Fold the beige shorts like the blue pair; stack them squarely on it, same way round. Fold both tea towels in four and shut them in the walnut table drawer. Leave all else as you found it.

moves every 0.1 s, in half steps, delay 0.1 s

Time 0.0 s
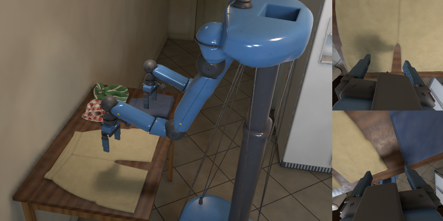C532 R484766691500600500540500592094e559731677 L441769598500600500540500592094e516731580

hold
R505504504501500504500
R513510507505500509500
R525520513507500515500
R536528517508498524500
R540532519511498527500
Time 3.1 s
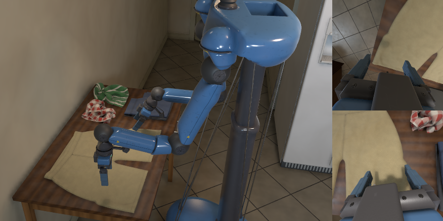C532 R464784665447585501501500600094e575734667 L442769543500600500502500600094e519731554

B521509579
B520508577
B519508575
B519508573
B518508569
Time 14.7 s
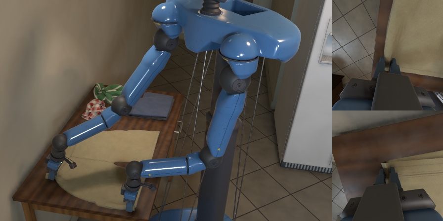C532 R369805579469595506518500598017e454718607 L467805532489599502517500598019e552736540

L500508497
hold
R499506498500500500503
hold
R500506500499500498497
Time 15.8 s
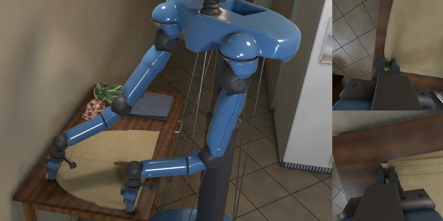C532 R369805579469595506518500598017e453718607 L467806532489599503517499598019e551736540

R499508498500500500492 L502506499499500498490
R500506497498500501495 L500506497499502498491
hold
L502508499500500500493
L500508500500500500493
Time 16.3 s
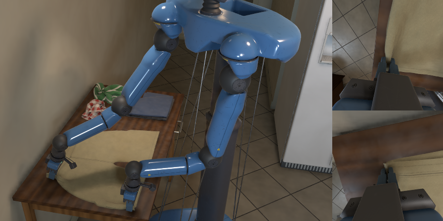C532 R369805579469595506518500598008e454718607 L467805532490599502518500598013e551736540

L502506499500500500493
L502506499500500500494
L500508500499500498495
L500508500499500498495
R500508500 L502506499500500500495
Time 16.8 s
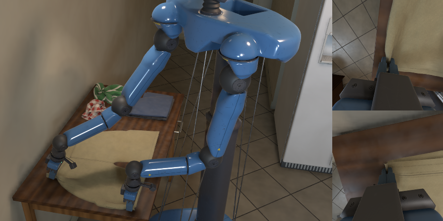C532 R369805579469595506518500598005e454718607 L467805532490599502518500598011e551736540

hold
hold
hold
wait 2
R500500503 L501496504
R501492504499500498500 L502482509
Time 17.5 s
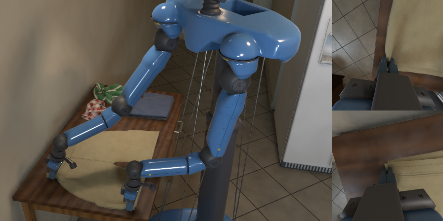C532 R369805579469595506518500598005e454719607 L467805532489599502518500598010e552736540

R501482507 L503468513500500500495
R501472512 L504454518500500503500
R503468513 L506448521
R503468513 L507448522500500503500
R503470513 L506450524501500504500
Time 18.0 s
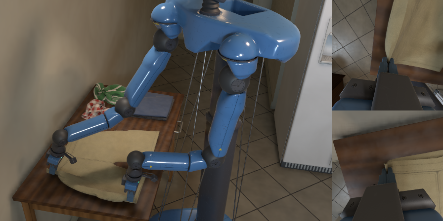C532 R369798582469595505518500598004e458722610 L468794536488599502518500598003e554736541

R503474513501500502500 L503452523501500504500
R500474513501500504500 L503450523501500504500
R500476513502500506500 L504450525501500504500
R503474513502500506500 L504452528501500504500
R504474515501500504500 L505452529501500504500
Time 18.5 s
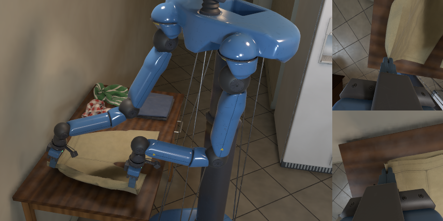C532 R370791585466594506518500598004e462725613 L469780543483598503518501598003e558736542

R502476516501500504500 L506454531502500506500
R501476514501500507500 L506456531502500506500
R502476516501500507500 L506456531501500504500
R502476516502500506500 L506456534501500504500
R502478516502500506500 L505458536502500506500
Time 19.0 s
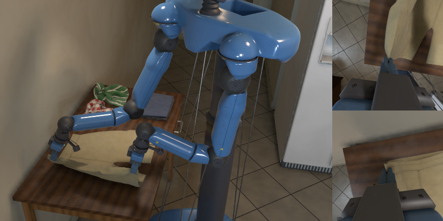C532 R371784590461592507518500598004e467728616 L471767552478597503518501598003e559736542

R502478516501500507500 L505460536502500509500
R504480518501500507500 L507462538503500510500
R505480519502500509500 L508462539503500510500
R503478520502500509500 L508464542501500512500
R502480519501500507500 L508466542502500509500
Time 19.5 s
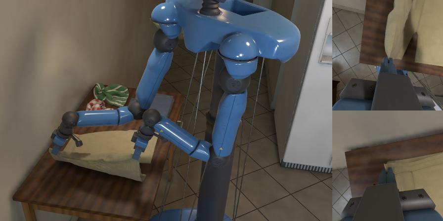C532 R372778594455589508518500598004e472730618 L472756562469595505517500598003e560736543

R502484516502500506500 L507472535502500506500
R501490512 L504480525502500506500
R499496506500500503500 L503492513
hold
L500498500
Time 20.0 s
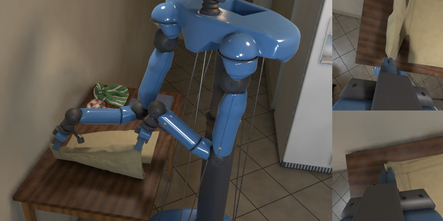C532 R372775598452587509518500598004e475732620 L474751569464593506517500598003e560736543

hold
hold
R500498500
hold
hold
hold
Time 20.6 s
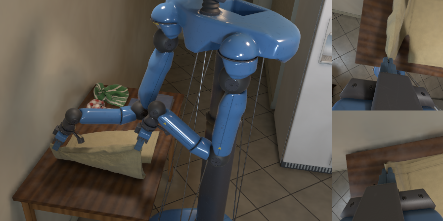C532 R372775598452587508518500598004e476732620 L474750569464593506518500598003e560736543

hold
R500500500
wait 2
R501496504 L501492504500500503500
R501492507 L503484510
R503488510 L504476515501500504500
R503486513501500502500 L503470520501500504500
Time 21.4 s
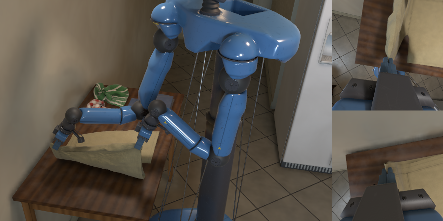C532 R372774598452587508518500598004e476732620 L474749570463593506518500598003e560736544

R502484516 L504466522501500504500
R502486516 L503466520501500504500
R501488512 L504474518501500504500
R501490507 L503480513501500504500
R501494504501498502500
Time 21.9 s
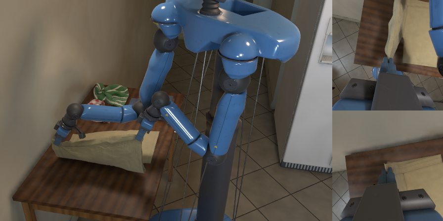C532 R373771602451587509518500598004e477732622 L475741576459591507518500598003e556736545

L503496500
hold
hold
hold
hold
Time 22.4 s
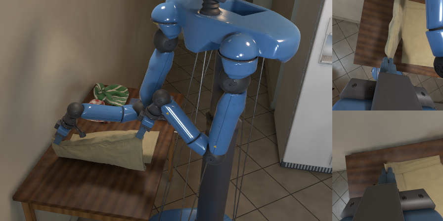C532 R373770603451587509517500599004e477732622 L475739577458590507518500598003e556736546

hold
B499499500
B496496500
B490490500
B483483500
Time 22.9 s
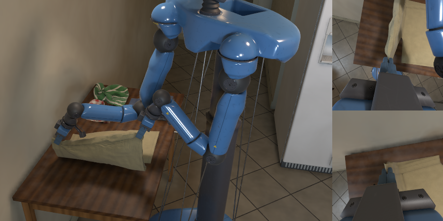C532 R374770603451587509517499599004e478732623 L475740577458591508518500598003e556736547

B476477500
B472472500
B470470500
B470470500
B472473500
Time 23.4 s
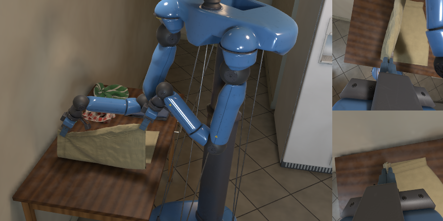C532 R377770622451587509517500599004e481732641 L479739596458590507518500598003e560736565

B476476500
B481481500
B487487500
B494494500
hold
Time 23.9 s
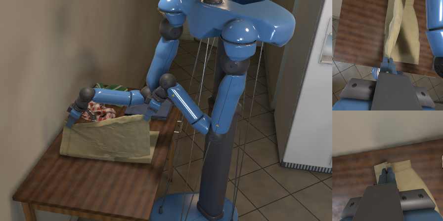C532 R380770640451587509517500599004e484732658 L482739614458590507518500598003e563736582

hold
hold
hold
hold
R501498504 B500500500
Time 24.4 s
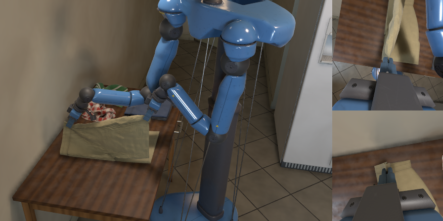C532 R380770639451587509517499599004e484732658 L482740613458590508518500598003e563736582

hold
hold
hold
hold
hold
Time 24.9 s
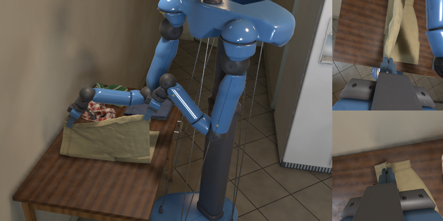C532 R380770639451587509517500599004e484732658 L482739613458591507518500598003e563736582

hold
hold
hold
hold
hold
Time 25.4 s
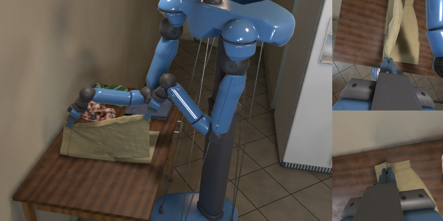C532 R380770639451587509517500599004e484732658 L482739613458590507518500598003e563736582

hold
hold
hold
hold
hold
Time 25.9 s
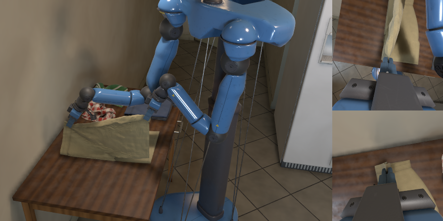C532 R380770639451587509517500599004e484732658 L482739613458590507518500598003e563736582

hold
hold
hold
hold
hold
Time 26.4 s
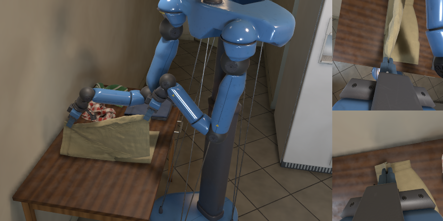C532 R380770639451587509517500599004e484732658 L482739613458590507518500598003e563736582

hold
hold
hold
hold
hold
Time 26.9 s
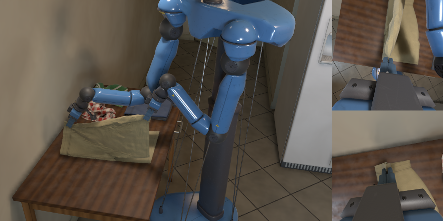C532 R380770639451587509517500599004e484732658 L482739613458590507518500598003e563736582

hold
hold
hold
hold
hold
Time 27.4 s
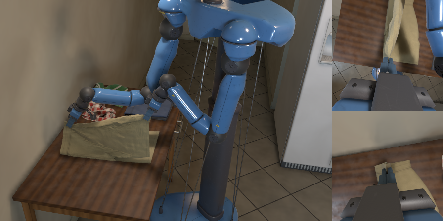C532 R380770639451587509517500599004e484732658 L482739613458590507518500598003e563736582

hold
hold
hold
hold
hold
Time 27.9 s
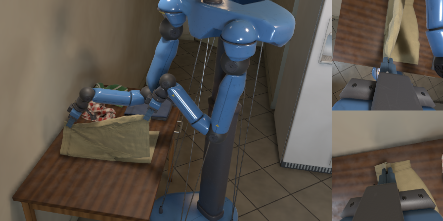C532 R380770639451587509517500599004e484732658 L482739613458590507518500598003e563736582

hold
hold
hold
hold
hold
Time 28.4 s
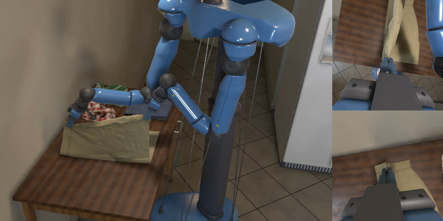C532 R380770639451587509517500599004e484732658 L482739613458590507518500598003e563736582

hold
R499500498
R499500496 L500500497 B499499499
R499498493 L499500493 B498498499
R500498490 L500498490 B497497499
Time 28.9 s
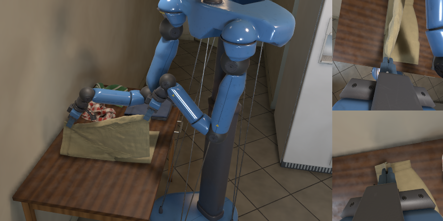C532 R380770639451587509517500599004e484732658 L482740613458590508518500598003e563736582

R499500486500498500500 L501498489500498500500 B497496498
R498500481 L502498486 B496495497
R498500478 L499498483 B495495496
R499500476 L500498480500498500500 B494494496
R498498471500498500500 L501498479 B494493496
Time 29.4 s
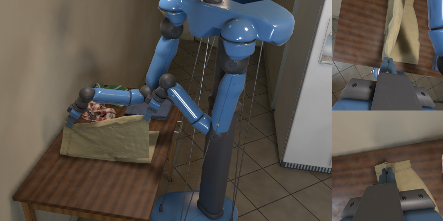C532 R380770639451587509517499598004e483732661 L481740613458591508518500598003e564736585

R497498470 L502498476 B493492496
R497500467500498500500 L499500473500498500500 B493492495
R497500464500496500500 L499500470 B492492495
R498498461 L501498469498496501500 B492491494
R498498458498498501500 L501498466 B491490494
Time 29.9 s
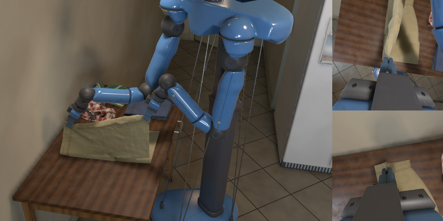C532 R380770639451587509517499599004e482730664 L481740613459591508518500598003e565736589

R497500457 L501498466500498500500 B490489494
R496500455501496502500 L499498466500498500500 B490489493
R496498455 L500498464500496500500 B490489493
R497500454500498500500 L501498462 B490489493
R496500450498496501500 L499500460500498500500 B489488493
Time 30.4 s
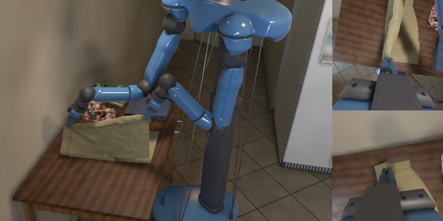C532 R380770639451587510517499598004e480728669 L482739613458591508518500598003e567736595

R496498450 L499500460500496500500 B489488493
R496498450500496500500 L501498462 B489488493
R496498450 L501498462498498501500 B489488492
R495500451500498500500 L501498459498496501500 B489487492
R496500450500496500500 L499498460 B489488493
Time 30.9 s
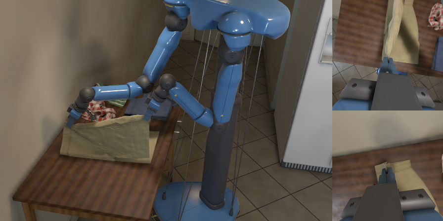C532 R380770639451587509517499598004e478724674 L482740613458590508518500598003e568737603

R496498450 L499498460500498500500 B489488493
R498498451498496501500 L499498460500496500500 B489488493
R497500454 L501498462 B489488493
R496500455500498500500 L500500464500498500500 B490489493
R496498455500498500500 L500500464500496500500 B490489493
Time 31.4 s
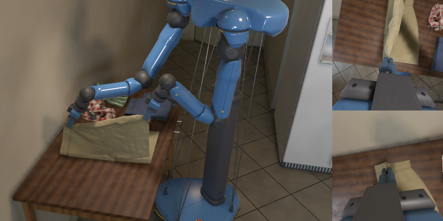C532 R380770639451587509517500598004e476720678 L481739613458590508518500598003e568737612

R497498457500496500500 L500498464 B491490494
R496500460 L500498467500498500500 B491490494
R496500460 L501498469 B491491494
R497500464500498500500 L499498470500498500500 B492491495
R497498467500496503500 L499498473 B493492495
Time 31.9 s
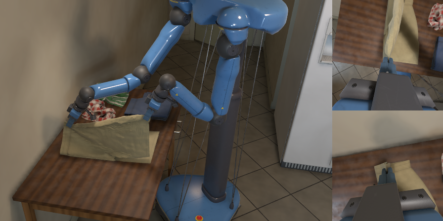C532 R380770639451587509518499598004e474714680 L481739613458591508518500598003e567736619

R498498468 L500500474498498501500 B493492495
R498500471500498500500 L500500477 B493493496
R498498474 L501498482500498500500 B494494497
R498498478 L501498484500498500500 B496495497
R499500483 L501498484500498500500 B496496497
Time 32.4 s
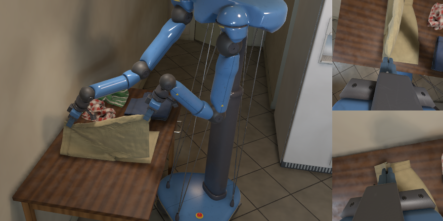C532 R380770640451587509517499598004e472708682 L482740614458590508518500598003e567736623

R499500486500498500500 L500498487 B497496497
R499500488 L500500490 B497497498
R498498494 L501500494
R500500497 L502498496 B499499500
R500498497
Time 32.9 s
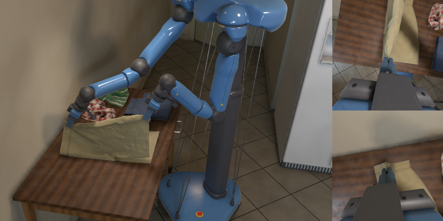C532 R380770640451587509517500598004e472705682 L481740614458590508518500598003e566736625

hold
hold
hold
hold
hold
hold
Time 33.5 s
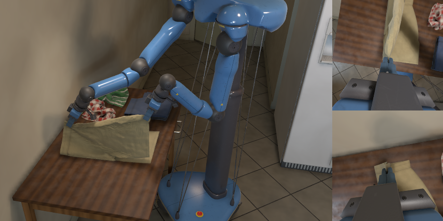C532 R380770640451587509517500598004e471705682 L481740613458590508518500598003e566736625

hold
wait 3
R501506502497500500500 L501510502499500498500
R500514503496498501500 L501524502498498497500
R499520506493496501500 L502536503496498495500
R501524507492496499500 L504542505494498495500
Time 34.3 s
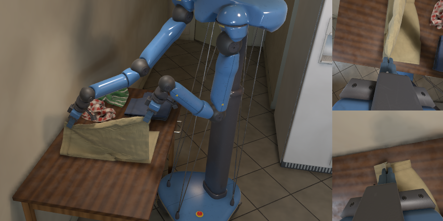C532 R380772640451587507517502599004e472706683 L482743614460591507518501598003e567736626

R501522507490496500500 L503540510494498495500
R501518507490496500500 L504534518492496496500
R502516509492494499500 L505528526492496496500
R502512509493494501500 L509524534492498496500
R503512510493496501500 L506520541490498497500
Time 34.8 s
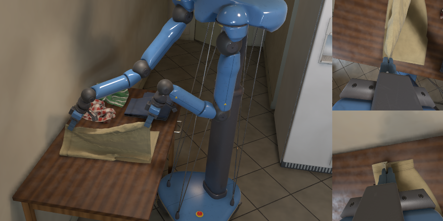C532 R380778642452588497512510599004e473710688 L483754618464593499515507599003e573737627

R503510510492496499500 L508520547490496497500
R501512512492496499500 L510522548490496497500
R500510510490496500500 L508522547490498497500
R503512510492496499500 L508524542492498496500
R501512512492496499500 L507526538492498496500
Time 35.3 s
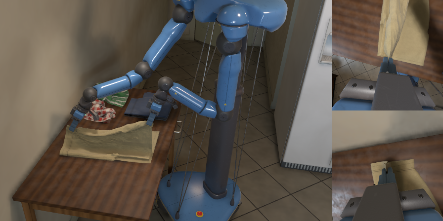C532 R381781645453587488509518598004e476714693 L485760631467594489513516598003e577736626

R500512510490496500500 L505526536492498496500
R503514510490496497500 L505528536491498495500
R503514510490496497500 L507530535489498496500
R501514512490496500500 L507530535489498496500
R503514510490494500500 L506530534491498495500
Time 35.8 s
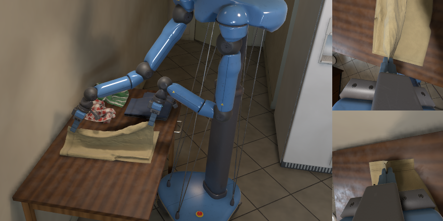C532 R382785648454586479506526596004e477717697 L487768641471593479511525596003e575737626

R500512510490494497500 L506530534491496495500
R500512510490496497500 L506532534491498495500
R502514509492496499500 L506532534489498496500
R503516510492496499500 L506532531489498496500
R503514510489496499500 L506530531492498496500
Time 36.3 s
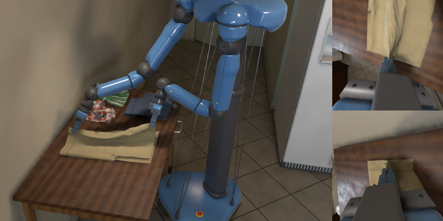C532 R382789651457585469501535594004e478719701 L488777650476592468510535593003e571737628

R503514510490496497500 L506524524495498496500
R502514509492496499500 L501512512496500498500
R501508504494498499500 L500502503
hold
R500498500
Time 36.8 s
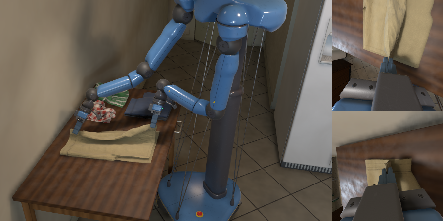C532 R382793653459583462500541591004e477720704 L489781655478591464510539592003e568736631

hold
hold
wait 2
R500502503497500500500 L502506506506500498500
R501504504494498499500 L505514514514502495500
R501508507494496499500 L509522521519502492500
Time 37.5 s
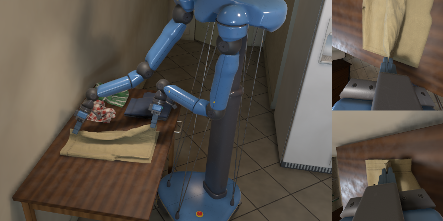C532 R382793653459583462500542591004e477720704 L489782655478592466511537592003e568736630

R502510509493498498500 L511526527524502492500
R500512510490498497500 L511530530527504489500
R500512510492496499500 L511532530527504489500
R502510509494496499500 L511532530521502491500
R502510509494498499500 L509530528515502496500
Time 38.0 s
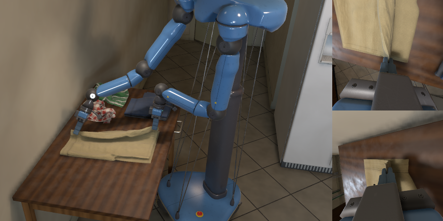C532 R383796656461580455498548588004e475719707 L492790662487598488516514598003e569736629

R502510509496498501500 L509530528513502497500
R503510508496498501500 L511530527513502497500
R503508508496500501500 L510526523510502500500
R501504504496500501500 L508518517507500499500
R500502503 L505510509
